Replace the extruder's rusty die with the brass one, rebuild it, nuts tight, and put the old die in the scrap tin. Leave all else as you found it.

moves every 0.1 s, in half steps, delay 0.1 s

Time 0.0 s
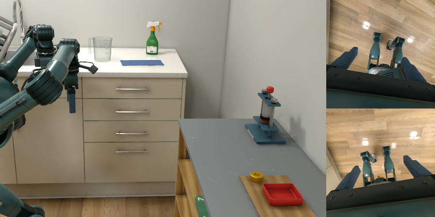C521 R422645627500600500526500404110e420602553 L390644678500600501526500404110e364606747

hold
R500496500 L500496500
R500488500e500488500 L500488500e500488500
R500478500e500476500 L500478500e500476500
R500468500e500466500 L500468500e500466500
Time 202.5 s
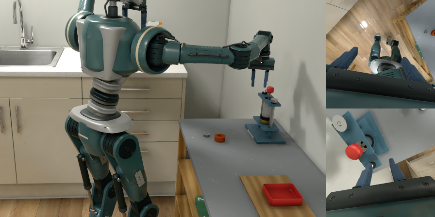C521 R610651720501600500401501510042e577601651 L473595754500600501572500431110e415556799

R419556472499456502500e495510443
R420558473499454502500e493510449
R421560471499454502500
R423562472499452502500
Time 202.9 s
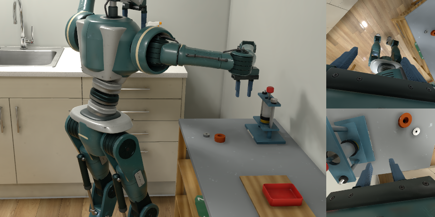C521 R592663714501600500403501477042e576604640 L473595754500600501572500431110e415557799

R425564473501452503500
R426566472501454503500
R428564473500456500500
R428566476500456500500
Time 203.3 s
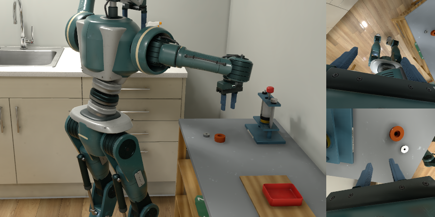C521 R576677708500600500417500444042e574609634 L473595754500600501572500431110e415557799

R430568477500460500500
R433566476499464502500
R445556479499472502500
R462544486502480501500
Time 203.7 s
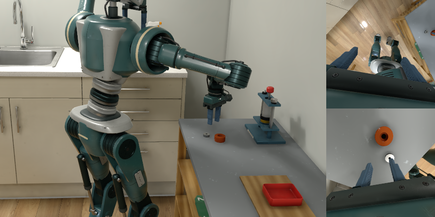C521 R561691703500600500436500423042e573614632 L473595754500600501572500431110e415557799

R481524493502490501500
R494508499
hold
hold
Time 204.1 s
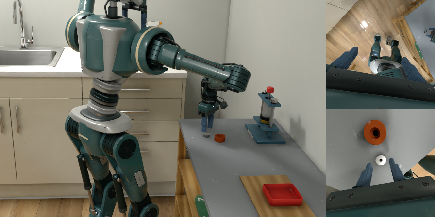C521 R558696702500600501442500419042e572615632 L473595754500600501572500431110e415557799

R501516498498500499500
R501532498
R500534500
R500526500
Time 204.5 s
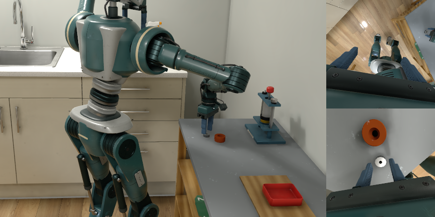C521 R558700702500600500442500419042e572617634 L473595754500600501572500431110e415557799

R500514500
R500504500
hold
hold
R500500500500500500460
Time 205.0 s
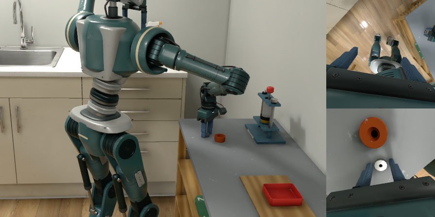C521 R558703701500600500441500419042e572618634 L473595754500600501572500431110e415557799

R500500500500500500460
R500500500500500500463
hold
hold
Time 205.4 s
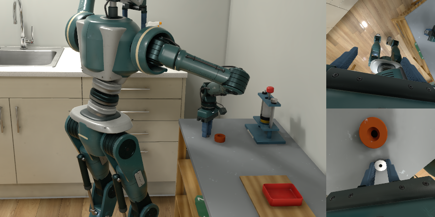C521 R558703701500600500441500419027e572618634 L473595754500600501572500431110e415557799

hold
R500494500
R500484500
R511466504500494500500
R531446511500484500500e507468497
R550434518500472500500
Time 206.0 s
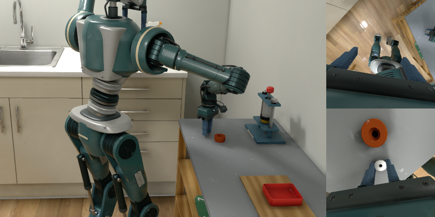C521 R559697702500600500444500417027e573614633 L473595754500600501572500431110e415556799

R567428524500462500500
R577426528499456502500
R582426531499454502500
R582428531500452500500
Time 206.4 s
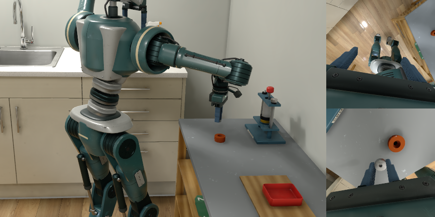C521 R574682707500600500470500404027e574608635 L473595754500600501572500431110e415556799

R583428529501448498500
R583430529498448499500
R585430530498448499500
R586430531500448500500
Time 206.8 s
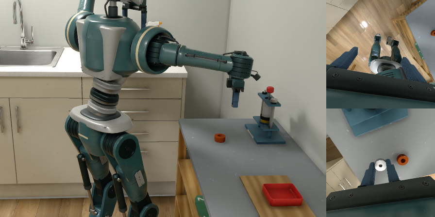C521 R592666714500600500508500400027e576603642 L473595754500600501572500431110e415556799

R585432530500450500500
R585432530499452497500
R585432530499454497500
R577438528500462500500
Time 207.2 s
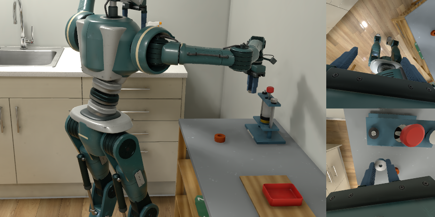C521 R611651720500600500544500410027e577598655 L473595754500600501572501431110e415556799

R565450523500470500500
R545468515499482497500
R519486507499492497500
hold
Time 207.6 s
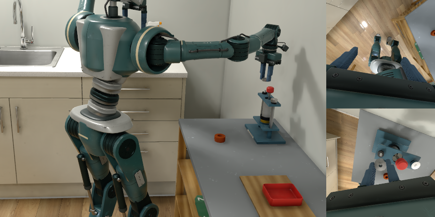C521 R623641725500600500560500420027e576594667 L473595754500600501572500431110e415556799

hold
hold
hold
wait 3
R500522500
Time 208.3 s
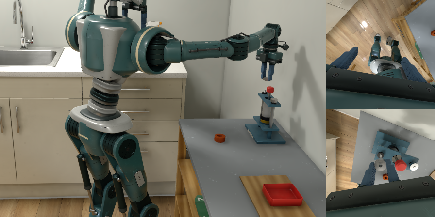C521 R623641725500600500560500420027e576594666 L473595754500600501572500431110e415556799

R501544498
R501550498
R500544500
R500538500
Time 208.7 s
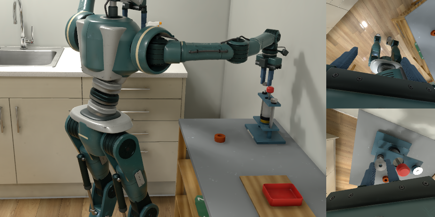C521 R623650725500600500560500420027e576598666 L473595754500600501572500431110e415556799

R500530500
R500518500
hold
hold
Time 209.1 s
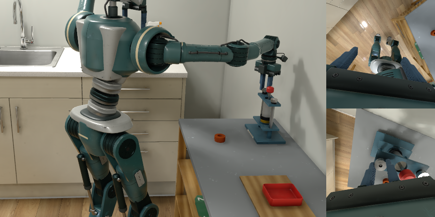C521 R623655725500600500560500420027e576600666 L473594753500600501572500431110e415556799

hold
R500506500500548500500
R500506500501598498500
R500506500501618498500
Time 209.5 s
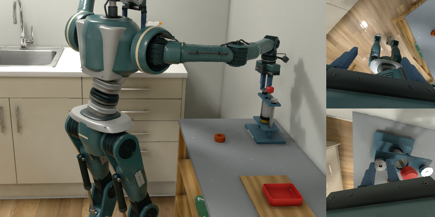C521 R623655725500600500529500404027e576600666 L473595754500600501572500431110e415556799

R500506500501618498500
R500506500501618498500
R500506500501620498500e502498501
R500504500501620498500
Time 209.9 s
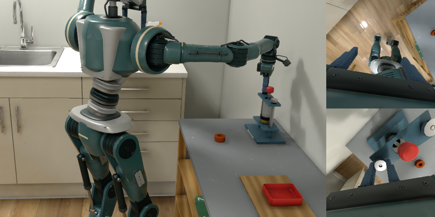C521 R623655725500600500445500417027e576600666 L473595754500600501572500431110e415556799

R500504500503618499500
R500504500501618498500
R500504500501620498500
R500504500501620498500
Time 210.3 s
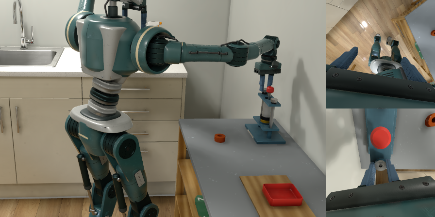C521 R623655725500600500401500490027e576600666 L473595754500600501572500431110e415556799

R500504500501620498500
R500504500501620498500
R500504500499618497500
R500504500499618497500
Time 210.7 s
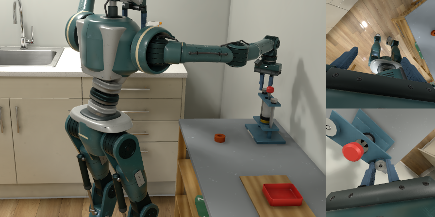C521 R623655725500600500429500570027e576601666 L473595754500600501572500431110e415556799

R500504500501620498500
R500504500501620498500
R500504500500618500500e500496500
R500504500500618500500
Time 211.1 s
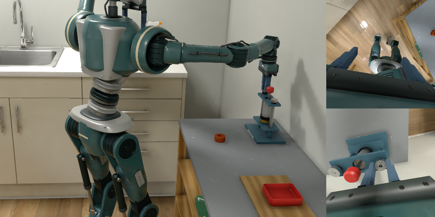C521 R623655725500600500509500600027e576601666 L473595754500600501572500431110e415556799

R500504500501620498500
R500502500501620498500
R499502502501620498500
R499502502501618498500
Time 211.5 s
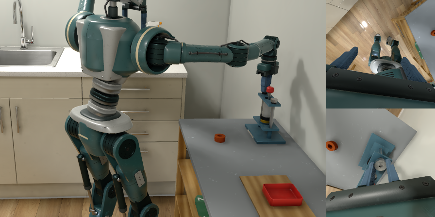C521 R623655725500600500583500555027e576601666 L473595754500600501572500431110e415556799

R499502502501618498500
R500502500501618498500
R500502500501610498500
R500502500501568498500
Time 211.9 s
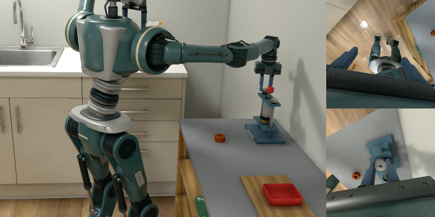C521 R623655725500600500596500473027e576601666 L473595754500600501572500431110e415556799

R500502500501524498500
hold
hold
R500502500498450499510
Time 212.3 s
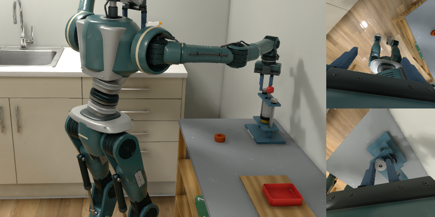C521 R623655725500600500593500463027e576601666 L473595754500600501572500431110e415556799

R500502500498400499509
R502500501500380500500
R502500501499380502500
R500500500499380502500
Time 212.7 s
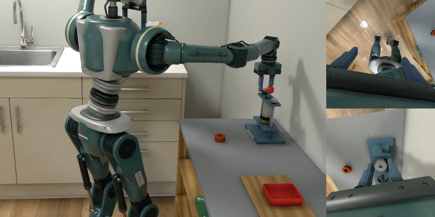C521 R623655725500600500591500542036e576601666 L473595754500600501572500431110e415556799

R500500500500380500500
R500498500500380500500
R500498500500382500500
R500500500499382502500
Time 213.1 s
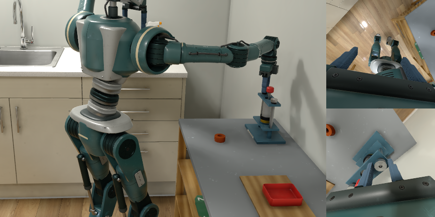C521 R623655725500600500524500597036e576601666 L473595754500600501572500431110e415556799

R500502500499380502500
R500500500500380500500
R500500500500380500500
R500500500499380502500
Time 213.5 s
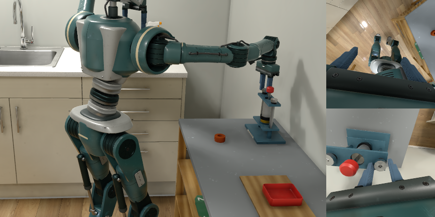C521 R623655725500600500439500579036e576601666 L473595754500600501572500431110e415556799

R500500500499380502500
R500500500500382500500
R500500500500382500500
R500500500499380502500
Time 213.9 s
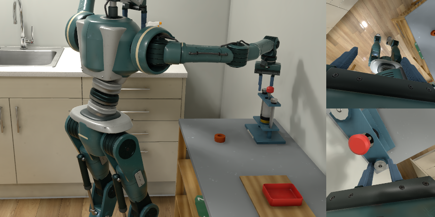C521 R623655725500600500400500502036e576601666 L473595754500600501572500431110e415556799

R500500500499380502500
R500500500500380500500
R500500500500380500500
R500500500499380502500
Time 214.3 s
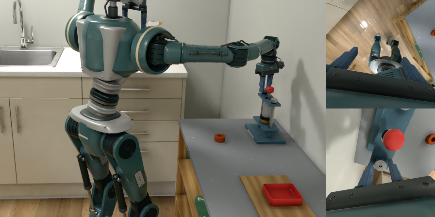C521 R623655725500600500436500423036e576601665 L473595754500600501572500431110e415556799

R500500500499380502500
R500500500499382502500
R500500500500382500500
R500500500500380500500
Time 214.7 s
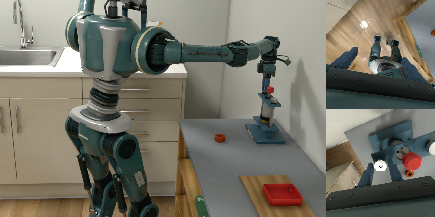C521 R623655725500600500520500402036e576601666 L473595754500600501572500431110e415556799

R500500500497388501500
R500500500497430501500
R500500500500474500500
hold
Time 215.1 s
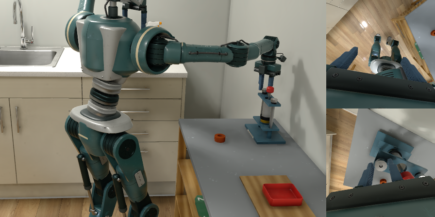C521 R623655725500600500568500426036e576600666 L473595754500600501572500431110e415556799

hold
R500500500500508500464
R500500500500520500500
R500500500500558500500e501492503
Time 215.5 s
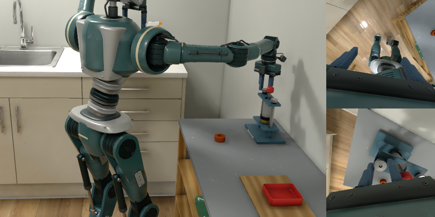C521 R623655725500600500563500422029e576600666 L473595754500600501572500431110e415556799

R500500500500596500500
R500500500501614498500
R500500500501618498500
R500500500501620498500
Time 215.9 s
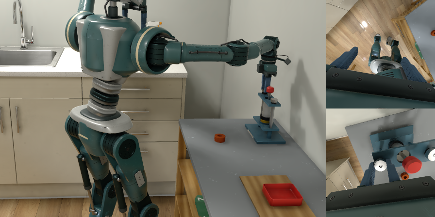C521 R623655725500600500489500401029e576600666 L473595754500600501572500431110e415556799

R500500500501620498500
R500500500501618498500
R500500500501618498500
R500500500501618498500
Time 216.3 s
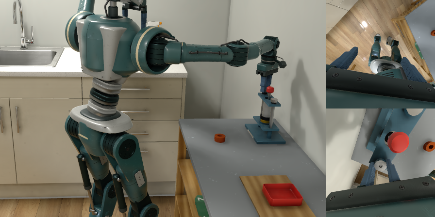C521 R623655725500600499416500446028e576600666 L473595754500600501572500431110e415556799

R500500500501618498500
R500500500502618497500
R500500500502618497500
R500500500501620498500
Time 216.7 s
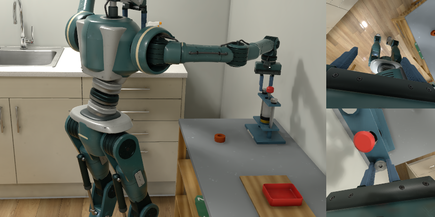C521 R623655725500600500405500531028e576600666 L473595754500600501572500431110e415556799

R500500500501620498500
R500500500501618498500
R500500500501618498500
R500500500499618497500
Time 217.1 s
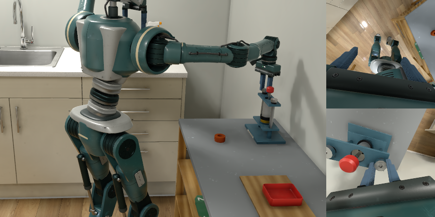C521 R623655725500600500465500594028e576601666 L473595754500600501572500431110e415556799

R500500500498618499500
R500500500500620500500
R500500500501620498500e501494498
R500500500501618498500
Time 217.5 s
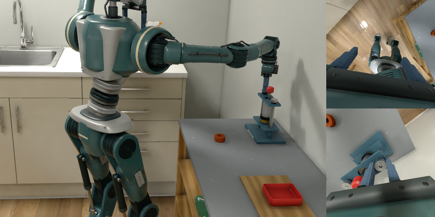C521 R623655725500600500551500586028e576601666 L473595754500600501572500431110e415556799

R500500500501618498500
R500502500500618500500
R499502502501618498500
R500500500501620498500
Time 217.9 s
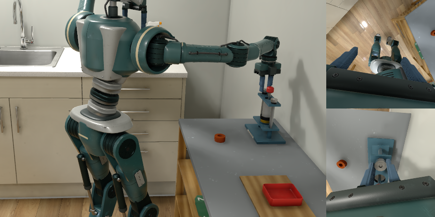C521 R623655725500600500599500515028e576601666 L473595754500600501572500431110e415556799

R500500500503612499500
R500500500501570498500
R500500500500524500500
hold
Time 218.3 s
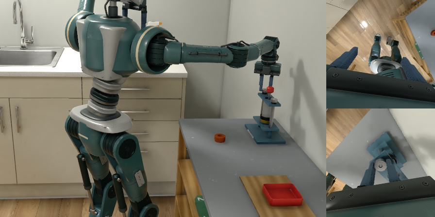C521 R623655725500600500593500463028e576601666 L473595754500600501572500431110e415556799

hold
R500500500500450500510
R500500500500400500508
R500500500499382502500
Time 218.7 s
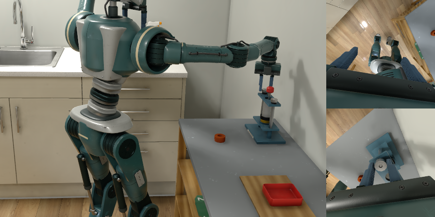C521 R623655725500600500600500499038e576601666 L473595754500600501572500431110e415556799

R500500500499382502500
R500500500500380500500
R500500500500380500500
R500500500499380502500
